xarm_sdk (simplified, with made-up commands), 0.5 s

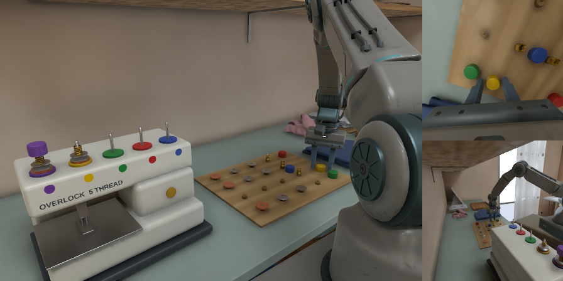R 461 -422 28, 1 0 -100, 89 46 1, 40. Base. Camera -44 329 418, 79 -51 -34, -55 -83 -2
arm.set_servo_cartesian([461.3, -421.7, 27.8, 179.5, 0.1, 117.1])
arm.set_gripper_position(306)
base.move(0.0, 0.0, 0.0)

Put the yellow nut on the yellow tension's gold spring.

arm.set_servo_cartesian([461.0, -421.8, 26.0, 179.5, 0.2, 117.1])
arm.set_gripper_position(136)
base.move(-0.1, 0.0, 0.0)
